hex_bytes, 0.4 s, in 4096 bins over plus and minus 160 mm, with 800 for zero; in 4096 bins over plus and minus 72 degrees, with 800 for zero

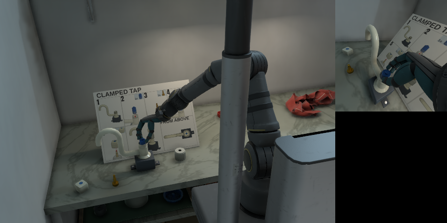R -129 612 965, -31 89 -33, -74 -1 67, 22, tips 12 20 104, 20 56 106, 5 54 104. Base. Camera 742, -3 46 89, 100 6 0

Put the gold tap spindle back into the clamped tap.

A816EB7BC83F72870AC718048337FA8007D87FA8007F9805800800800
